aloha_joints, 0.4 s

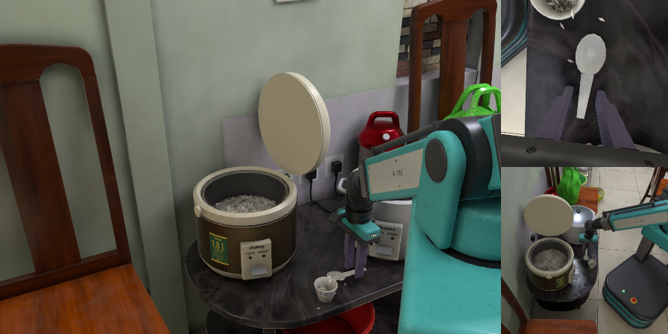R joints 62 58 36 0 -58 73, 270 -419 437, 0 -1 -100, 71 -71 0, 35. Torso joints 480. Camera 164 666 1284, 31 -84 -44, -94 -33 -3
[1.084, 1.012, 0.036, -0.003, -1.007, 1.273, 0.27, 0.480]

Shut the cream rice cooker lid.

[1.092, 1.147, 0.010, 0.006, -1.181, 1.324, 0.00, 0.480]
